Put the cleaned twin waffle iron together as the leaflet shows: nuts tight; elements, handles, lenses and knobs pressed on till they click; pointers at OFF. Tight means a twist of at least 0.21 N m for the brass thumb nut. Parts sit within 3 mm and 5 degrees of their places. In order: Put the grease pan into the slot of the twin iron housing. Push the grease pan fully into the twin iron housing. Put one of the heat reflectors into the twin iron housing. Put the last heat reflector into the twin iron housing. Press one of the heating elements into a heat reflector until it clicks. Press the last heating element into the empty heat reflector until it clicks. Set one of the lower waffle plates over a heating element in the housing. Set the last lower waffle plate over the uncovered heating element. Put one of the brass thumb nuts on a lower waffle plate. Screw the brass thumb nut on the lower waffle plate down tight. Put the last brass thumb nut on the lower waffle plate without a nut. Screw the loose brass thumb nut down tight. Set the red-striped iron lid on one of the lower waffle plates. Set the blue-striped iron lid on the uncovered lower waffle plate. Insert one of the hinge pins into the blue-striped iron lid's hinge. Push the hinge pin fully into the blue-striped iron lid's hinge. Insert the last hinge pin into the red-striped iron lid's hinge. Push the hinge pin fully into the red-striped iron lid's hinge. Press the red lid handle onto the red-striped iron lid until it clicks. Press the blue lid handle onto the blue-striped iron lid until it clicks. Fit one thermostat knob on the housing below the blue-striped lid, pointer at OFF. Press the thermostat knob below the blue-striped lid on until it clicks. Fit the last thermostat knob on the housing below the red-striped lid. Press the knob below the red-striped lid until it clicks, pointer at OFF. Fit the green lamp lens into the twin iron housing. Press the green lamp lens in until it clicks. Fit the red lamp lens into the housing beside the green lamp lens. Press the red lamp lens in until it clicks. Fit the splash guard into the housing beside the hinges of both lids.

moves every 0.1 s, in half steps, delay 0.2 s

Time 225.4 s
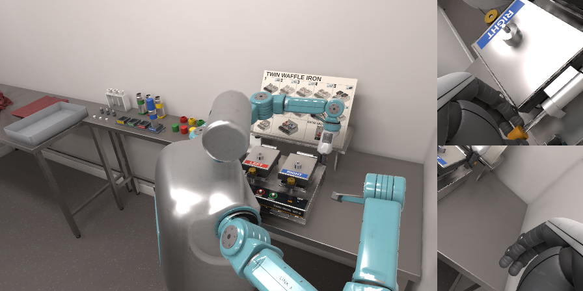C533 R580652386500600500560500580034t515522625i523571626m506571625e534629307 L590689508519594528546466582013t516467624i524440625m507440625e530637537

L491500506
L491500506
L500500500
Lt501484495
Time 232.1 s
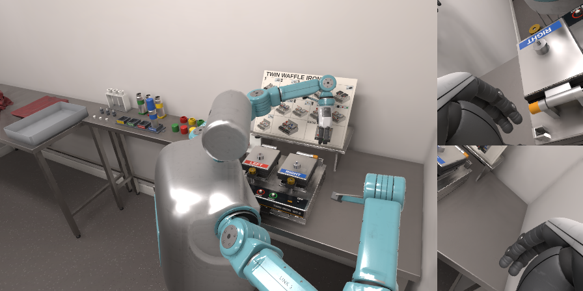C533 R580652386500600500560500580034t515522625i523571626m506571625e534629307 L591672527501599510499490599025t515473625i524433626m506433626e526634542

L499492520497478499500
L501498508500490500500
hold
hold
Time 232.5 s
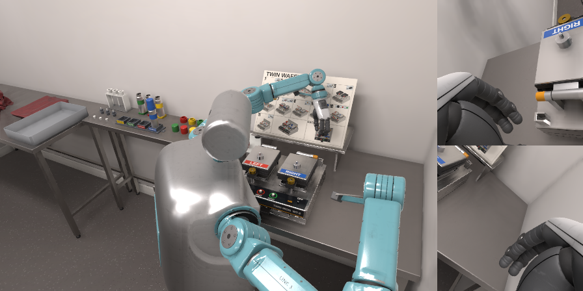C533 R580652386500600500560500580034t515522625i523571626m506571625e534629307 L591670533499600508479492597025t515473625i524433626m506433626e521634546

hold
L498500501 B498502505
B494507518
B489514534
B484520549
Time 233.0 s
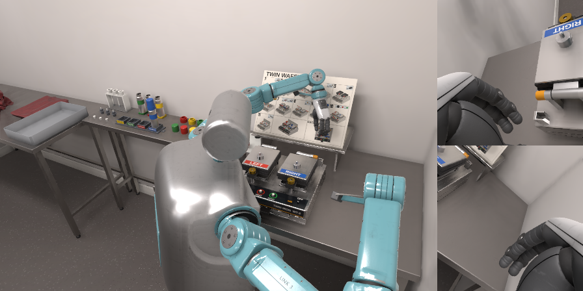C533 R581653387500600500559500581034t515522625i523571626m506571625e535629309 L589670534499600508478492597025t515473625i524433626m506433626e517634548

B481524559
B479525564
B479525563
B480523558
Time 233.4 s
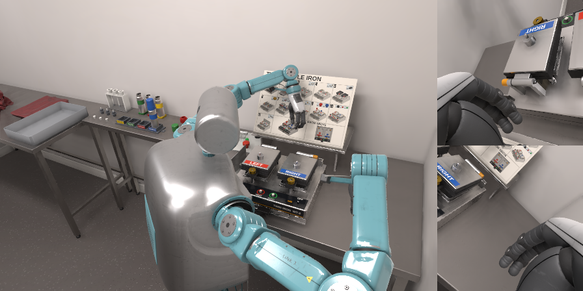C533 R575652413500600500545500589034t515522625i523571626m506571625e544629330 L560670560498600508462492592025t515473625i524433626m506433626e485634562

B484519548
B489513534
B495507517
hold
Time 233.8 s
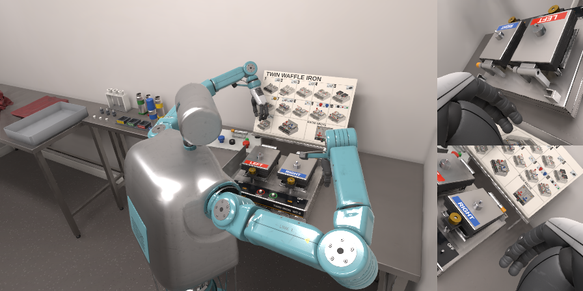C533 R565652438501600500530500596034t515522625i523571626m506571625e548629349 L526670581497600507447492585025t515473625i524433626m506433626e455634570

hold
L502500499
hold
hold
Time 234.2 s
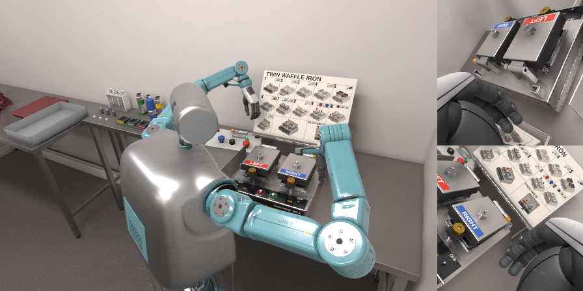C533 R565653440500600500528500596034t515522625i523571626m506571625e549629350 L523670582496600507446492584025t515473625i524433626m506433626e454634570

hold
R504500499 L501500502500498500500
R523500497 L496496510499486498500
R550500495 L488494524497472499500
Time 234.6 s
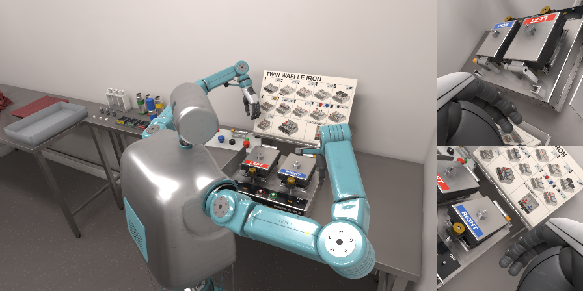C533 R565652441500600500528500596034t515522625i523571626m506571625e549629350 L523670582496600507446492584025t515473625i524433626m506433626e454634570

R581500492 L481506544497450497500
R603500489 L477522556497432497500
R603502489 L471534563496424495500
R589500491 L470540566497422493500e415516514
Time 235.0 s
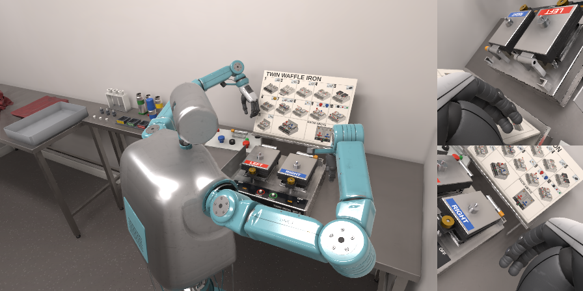C533 R578652439500600500528500596034t515522625i523571626m506571625e551629353 L520671589496600504425494565025t515473625i524433626m506433626e444636573

R562500493 L470546566497422493500e421512508
R535500495 L470548566499422492500
R514500497 L470550566500420494500
R504500499 L470552566500420494500
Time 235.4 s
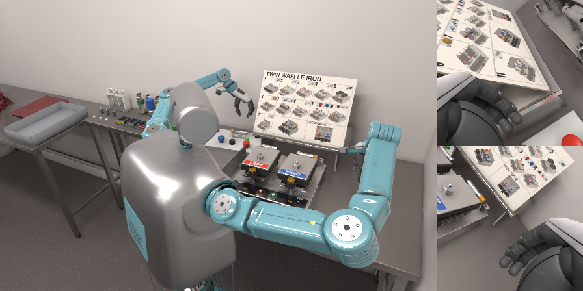C533 R594652437500600500528500596034t515522625i523571626m506571625e553627357 L514680603499600501401499513025t515473625i524433626m506433626e427639575

L472552565502422493500
L471554563503422492500
L471554563504420494500
L473556562504420494500
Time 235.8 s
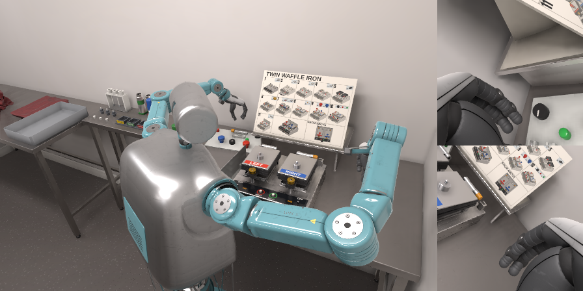C533 R595653437500600500528500596034t515522625i523571626m506571625e553627357 L508691617503600502410504456025t515473625i524433626m506433626e419642575

L476556559505426496500e522506502
L478550552506436498500
L484536536506454498500
L491524521504472499500
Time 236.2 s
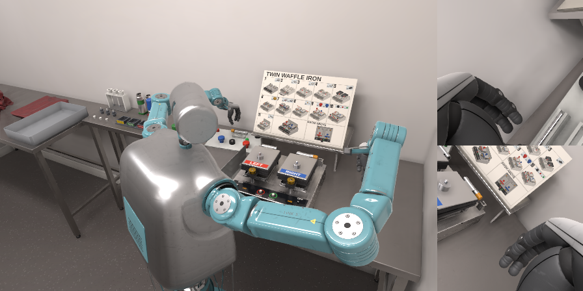C533 R595653437500600500528500596034t515522625i523571626m506571625e553627357 L503703630505600507447508415025t515473625i524433626m506433626e423645575

hold
L499502503
hold
hold
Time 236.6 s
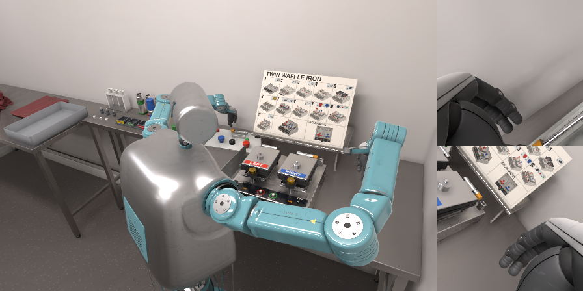C533 R595652437500600500528500596034t515522625i523571626m506571625e553627357 L501707634504599510463511408025t515473625i524433626m506433626e425646576

L502518499501504502500
L502534499501508502500
L502540499
L500536500500504500500
L500532500
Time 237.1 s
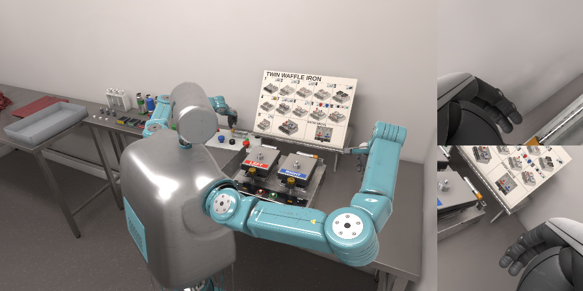C533 R595653437500600500528500596034t515522625i523571626m506571625e553627357 L501712634504599510460511409025t515473625i524433626m506433626e426648575

L500528500t500496500i500504500m500504500
L500516500t500494500i500506500m500506500
L500506500i500506500
Lt500495500i500507500m500506500
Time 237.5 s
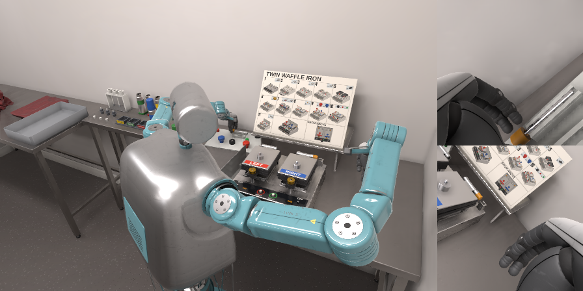C533 R595652437500600500528500596034t515522625i523571626m506571625e553627357 L501718634504599510459510410022t515472625i524434626m506435626e427650575

Lt500499499i500502499m500501499
Lt501493498i499504498m500503498
Lt501487496i499505498m500505497
L502498499t502483495i498507498m499507497
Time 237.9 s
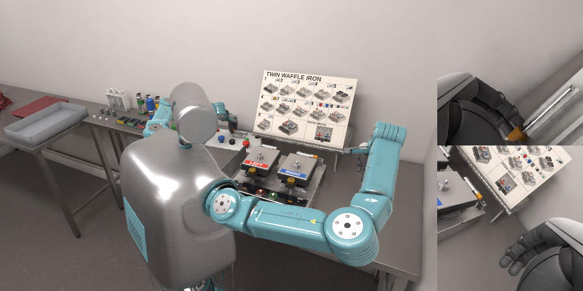C533 R595652437500600500528500596034t515522625i523571626m506571625e553627357 L501719634504599510459511410015t515469625i524439626m506439626e427650575

L502482499
L501460497i499508497m499508497
R500500500 L501432491
L501410480e477464501
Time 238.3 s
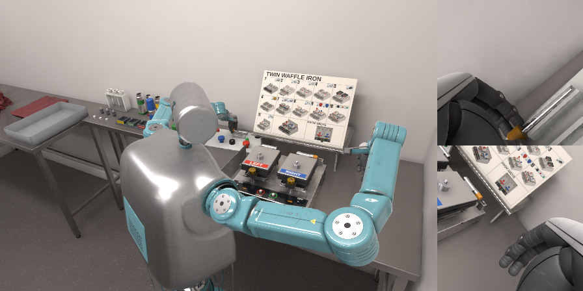C533 R595653437500600500528500596034t515522625i523571626m506571625e553627357 L501716634504599510459511410013t515467624i523439626m506439625e426649575

L505400453e474460500
L509402425498502501500
L515416402498504501500
L517436386498504501500
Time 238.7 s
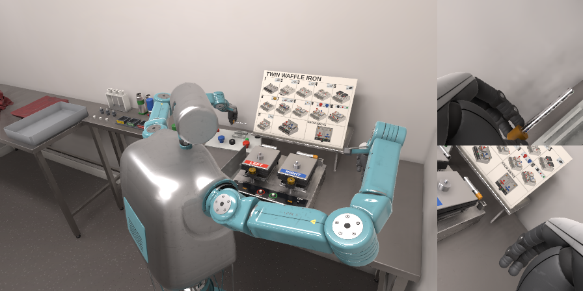C533 R596653437500600500528500596034t515522625i523571626m506571625e554628357 L502697627504599510458511410012t515467624i524440625m506440625e420642575

L518456377500504500500
L517470370500504500500e506482500
L518484366498504501500
L520494365498504501500
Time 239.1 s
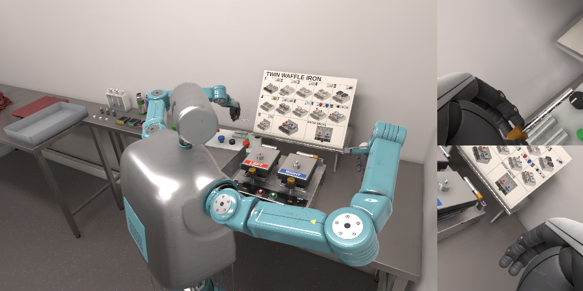C533 R595653437500600500528500596034t515522625i523571626m506571625e554628357 L505684602505599510456511411012t515467624i524440625m506440625e418638575

L520504367498506501500
L519512370e565488500
Re498494501 L517520379498504501500e571486495
L516524399
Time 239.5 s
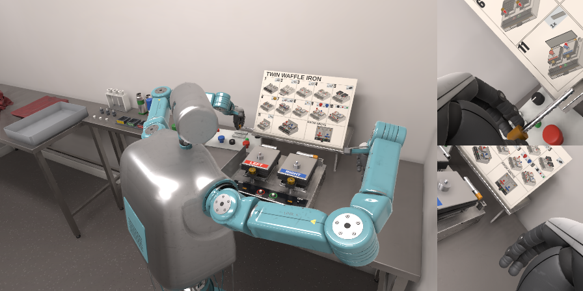C533 R595653437500600500528500596034t515522625i523571626m506571625e554628357 L509683573505599510453511413012t515467624i524440625m506440625e428636575

L510522434498502501500
L504520466
L501512487
hold
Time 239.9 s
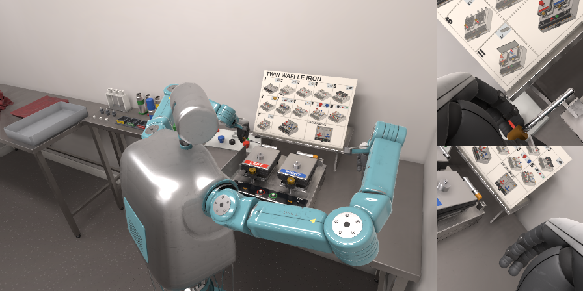C533 R596652437500600500528500596034t515522625i523571626m506571625e553627357 L511688555505599509451511413012t515467624i524440625m506440625e439635574

hold
hold
hold
L504500499
L509498496
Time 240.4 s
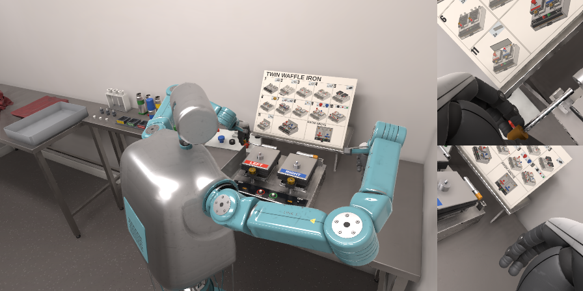C533 R595653437500600500528500596034t515522625i523571626m506571625e553627357 L511689554505599509451510413012t515467624i524440625m506440625e440636574

L511498496t501484495m500507498
L510500494
L509500494
L509500494
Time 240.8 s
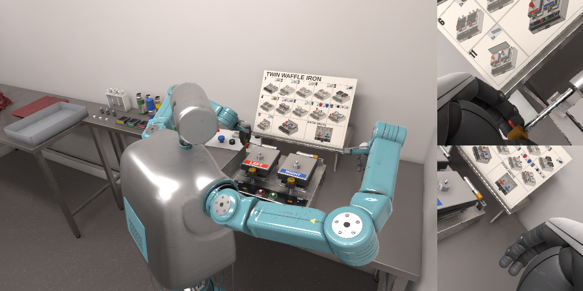C533 R595653437500600500528500596034t515522625i523571626m506571625e553627357 L513689553505599509451510413012t515467624i524440625m506439626e442635573

L510500494
L500500500500500500500
hold
hold
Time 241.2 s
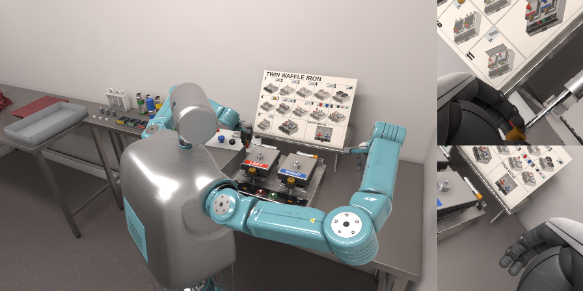C533 R596653437500600500528500596034t515522625i523571626m506571625e553627357 L514689553505599509451510413012t513467624i524440625m506439626e444636573

hold
hold
hold
L493500503t504484495i498507498m500508496
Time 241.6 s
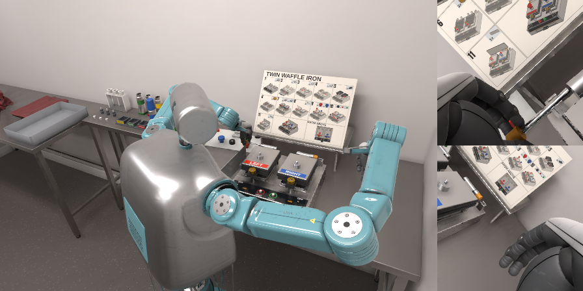C533 R596653437500600500528500596034t515522625i523571626m506571625e553627357 L514689553504599509451510413012t513467624i525440625m506439626e443636573

L486500508t504489497i498505499m500505497
L490500506
hold
L500500500
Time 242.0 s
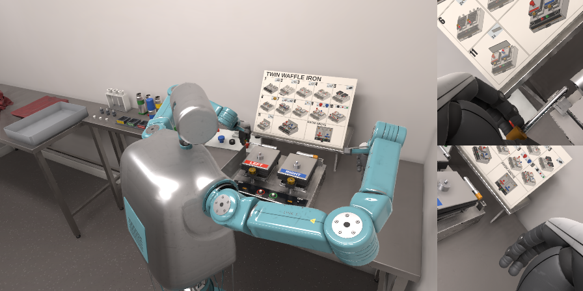C533 R595652437500600500528500596034t515522625i523571626m506571625e553627357 L512689554505599509451510413013t515467624i524439626m507440625e441636574

hold
L500500500500502500500
L500498500499510498500
L499498498498518494500
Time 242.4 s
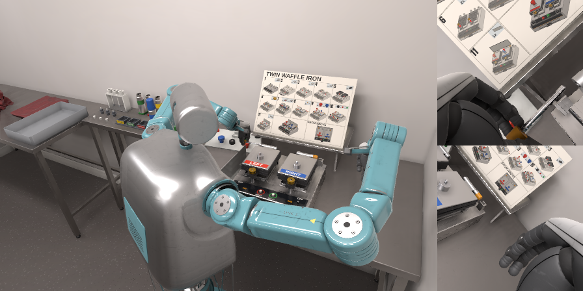C533 R595653437500600500528500596034t515522625i523571626m506571625e553627357 L512689554505599509451510414013t515467624i524439626m506440625e441636574

L499500498498522494500
L500500500496520495500
L500500500497512497500
hold
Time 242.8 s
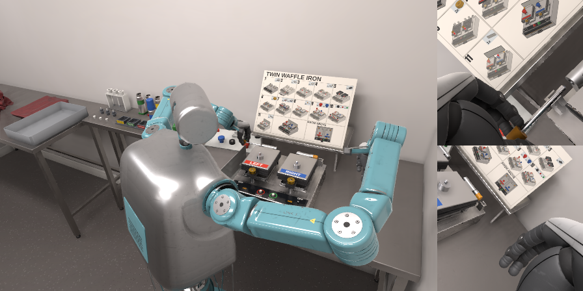C533 R595652437500600500528500596034t515522625i523571626m506571625e553627357 L512689554509599506439511421013t515467624i524439626m506440625e434637575

hold
Lt500489496m500503499
L500498500
L502498499499500498500
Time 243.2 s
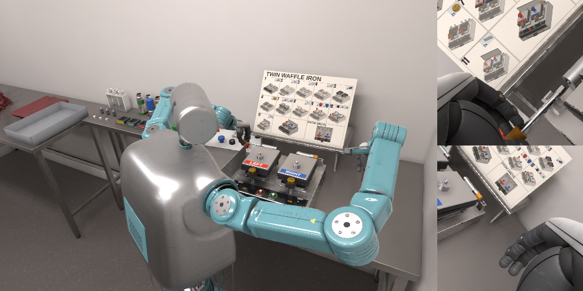C533 R595653437500600500528500596034t515522625i523571626m506571625e553627357 L512689553510599505438510422013t515467624i524439626m507440625e433638575

L505498496
L507498495
L509498494
L509500494
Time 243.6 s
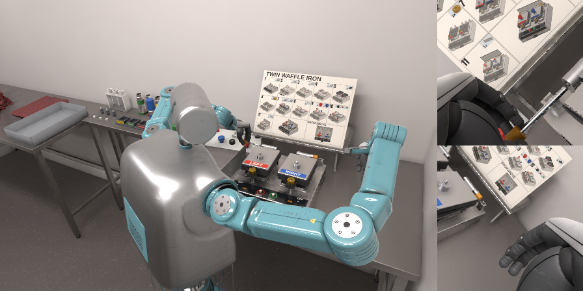C533 R595652437500600500528500596034t515522625i523571626m506571625e553627357 L513688553510599505438511422013t514467624i524439626m507439625e434637575

L509500494
L509500494
L510500494t502490498m499506498
L500500500t502488496i500505498m499507497
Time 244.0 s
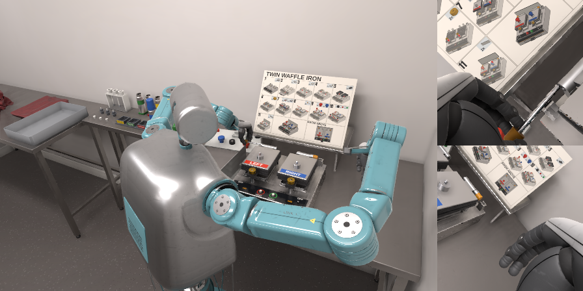C533 R595652437500600500528500596034t515522625i523571626m506571625e553627357 L515688552510599505438510422011t514466623i523441625m507439625e436637575

Lt502487496
hold
hold
L500500500
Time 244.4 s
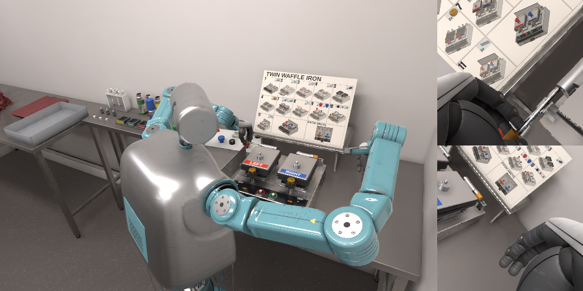C533 R595653437500600500528500596034t515522625i523571626m506571625e553627357 L515688552510599505438511422011t515466624i524441625m506439625e436637575

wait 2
L494500502i499505498m500508497
L488500507t501487496
L488498507
Li499506498
hold
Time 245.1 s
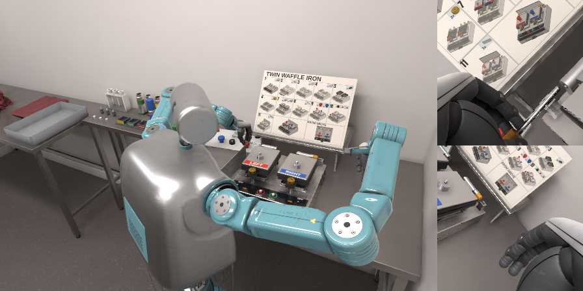C533 R595652437500600500528500596034t515522625i523571626m506571625e553627357 L513688553511599505438511422011t515466624i524441625m507439626e433638575

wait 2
L502502499500502500500
L504506499501502502500
L506508498
L507506497501502502500
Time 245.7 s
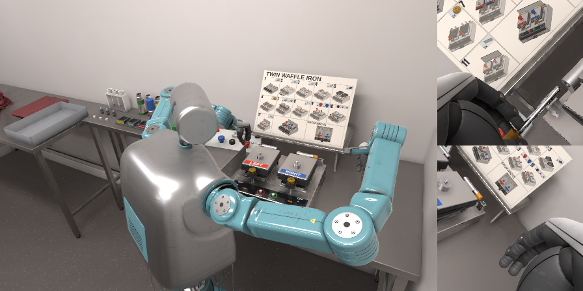C533 R595652437500600500528500596034t515522625i523571626m506571625e553627357 L513688553510599505437511423010t515466624i524441625m507439626e434638575

L509502496
L509500496
L509500494
L509500494
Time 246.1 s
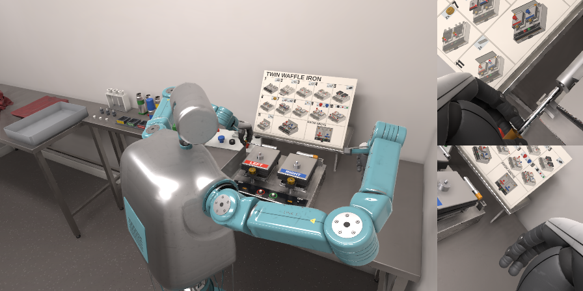C533 R595652437500600500528500596034t515522625i523571626m506571625e553627357 L515689552509599505437510423010t515466624i524441625m507439626e436638575

L509500494
L507500495t501486496i499505499m499509496
L507500495
L509500496
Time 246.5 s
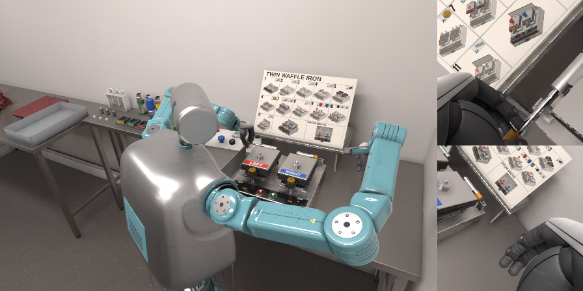C533 R595653437500600500528500596034t515522625i523571626m506571625e553627357 L516689551509599506437510423010t515466624i524441625m507439626e438638574

L507500497
hold
hold
hold
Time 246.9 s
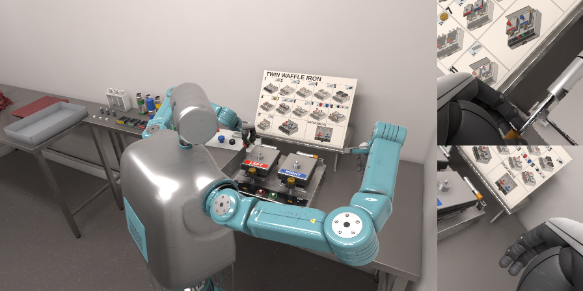C533 R596653437500600500528500596034t515522625i523571626m506571625e553627357 L518689550509599505437510423010t515466624i524441625m506439626e440638574

L502500499
L507500495501500502500
L510500494
L510498494
L509498494
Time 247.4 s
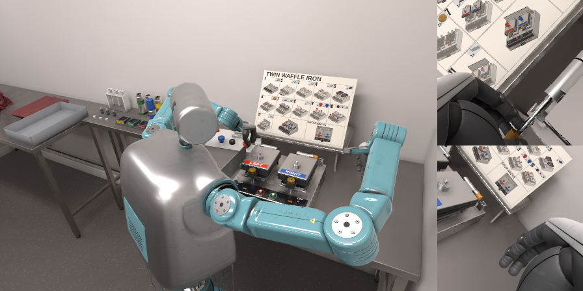C533 R595653437500600500528500596034t515522625i523571626m506571625e553627357 L519689550509599506436510423010t515466624i524441625m506439626e442638574

L509500494503498501500
L510500494
L510500494
L510498494
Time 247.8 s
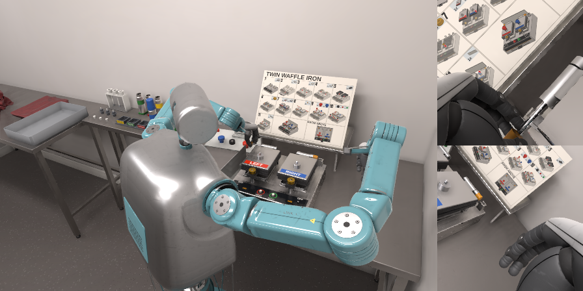C533 R595653437500600500528500596034t515522625i523571626m506571625e553627357 L521689548508599507437510423010t515466624i524441625m506439626e445637573

L510500494
L510500494
L509498494501498502500
L509498494
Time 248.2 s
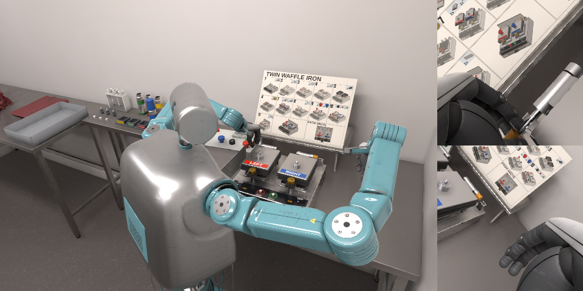C533 R595653437500600500528500596034t515522625i523571626m506571625e553627357 L523689547508599507437510423010t515466624i524441625m506439626e448637572

L510500494
L507500497
L504500499
hold
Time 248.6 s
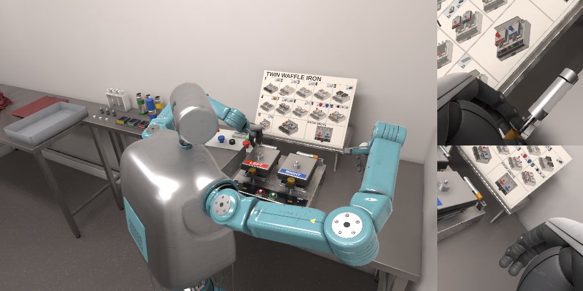C533 R595653437500600500528500596034t515522625i523571626m506571625e553627357 L525689546507599507438510422010t515466624i524441625m506439626e451637571

hold
Lt501488496i499504499
Lt500494498i500502499m500504498
Lt500501500i500499500m500499500
Lt500501500
